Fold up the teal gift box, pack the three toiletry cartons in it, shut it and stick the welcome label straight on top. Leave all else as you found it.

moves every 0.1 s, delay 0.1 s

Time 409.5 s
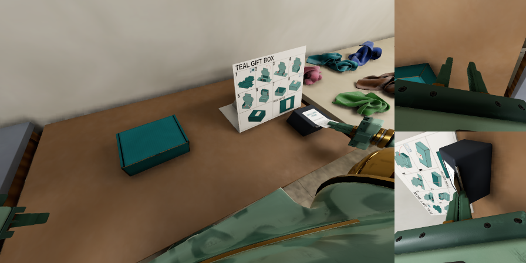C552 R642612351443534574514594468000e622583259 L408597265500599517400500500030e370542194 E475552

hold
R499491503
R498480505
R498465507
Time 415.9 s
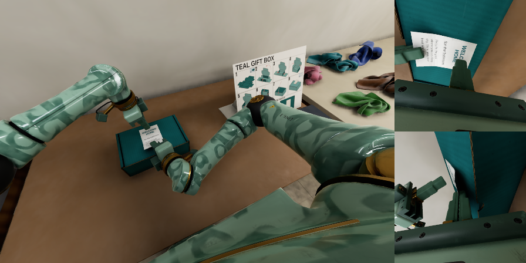C552 R460611325437534570516594469000e550573329 L454609343516598507457501590000e409557275 E475552

L502512501
R500499499500500500512 L501509500
R500497499 L500505499
R500495499
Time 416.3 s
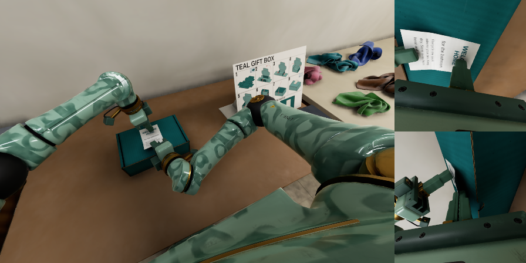C552 R460610325437534570516594469011e550573329 L455613344516598507457500590000e412560276 E475552

hold
hold
hold
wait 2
R503497494 L500504500
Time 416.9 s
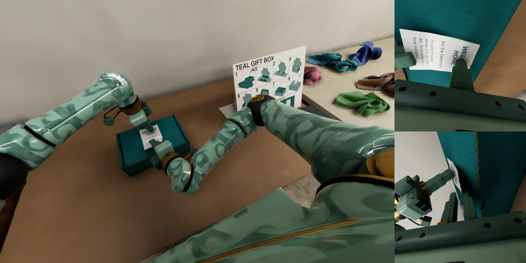C552 R460610325437534570516594469012e550573329 L455613344516598508457500590000e411560276 E475552

R507495486 L500505500
R511491479
R514487480500501500528e504511495
R518480500497503497500e512497503
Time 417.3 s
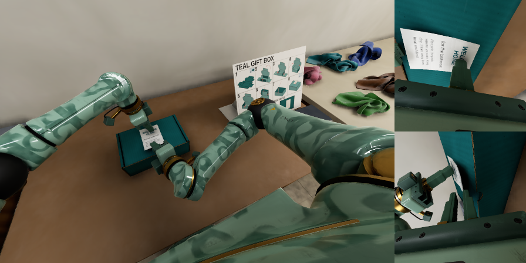C552 R462607320437534570516594469012e551576328 L455613344516598508457500590000e411560276 E475552

R523476523493505493500e523481511 L500504499
R527475537491507492500e530470514 L500497499
R529477538491507492500e533466513 L502490496
R532479536491507491500e535465509 L508488484
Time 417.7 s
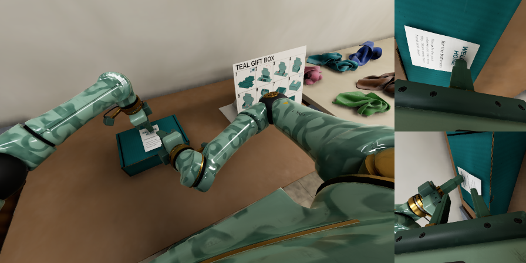C552 R472598325444544570521589460040e560570331 L455613343516598507457500590000e411560276 E475552

R535482535491507491500e537465505 L513494473
R537484534491507491500 L510503478
R540485532491507492500 L505508490
R544486526491507492500 L501511497
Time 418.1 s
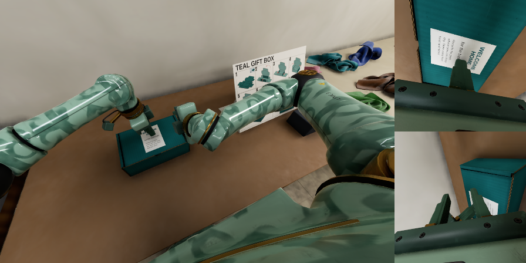C552 R486591340457560568527580447040e575556334 L459611336516598508457500590000e407560273 E475552

R544488519491507492500 L501510499
R529492510 L500506499
R511498504498502498500
R501501501
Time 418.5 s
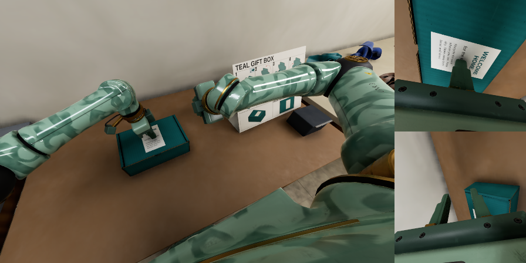C552 R502586349469571564530571436040e590547330 L459614336516598508457500590000e407562273 E475552

R499500500500500499500 L500503499
L500496498
L502488495
L508488484
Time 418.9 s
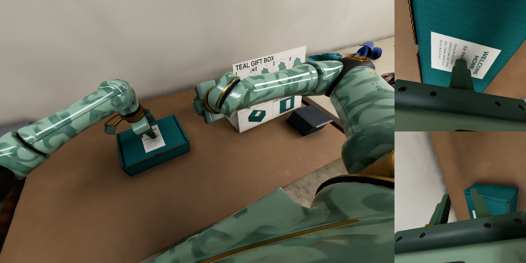C552 R502586348470571563530570436040e590547330 L459613335516598507457500590000e407561273 E475552

L514494473
L511503478
L505508489
L501511497
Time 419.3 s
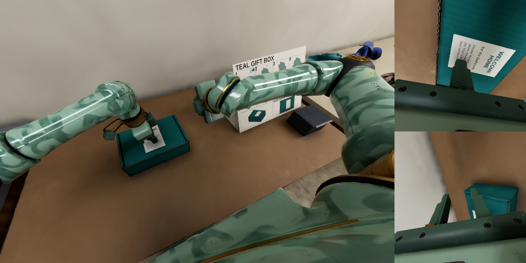C552 R502586349470571564530570436040e590547330 L463611327516598508457500590000e403560271 E475552

L500511499
hold
hold
hold
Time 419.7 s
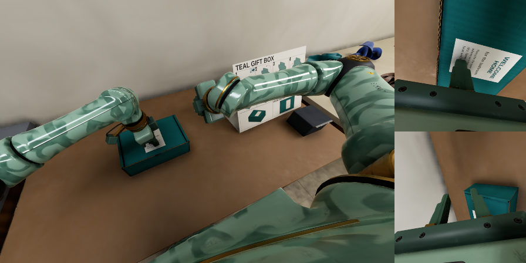C552 R502586349470571564530570436040e590547330 L463614327516598508457500590000e404562270 E475552

hold
hold
L500491500
L499477499500500500540
L497461497
